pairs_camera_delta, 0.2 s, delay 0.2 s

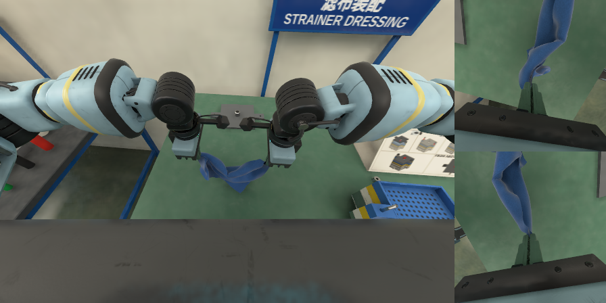R 125 27 444, 1 50 86, 9 -86 50, 2. L -92 9 456, 1 50 87, -9 86 -49, 2. Base. Head 0 54. Camera 568, 0 -58 -81

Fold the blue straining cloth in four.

R: position x=+3 y=-11 z=+44 rotation rx=-1.8 ry=-0.4 rz=+0.2 grip=+1 | L: position x=+3 y=-11 z=+44 rotation rx=-1.6 ry=-0.3 rz=+0.3 grip=+1 | head pan=-0.1 tilt=+0.0
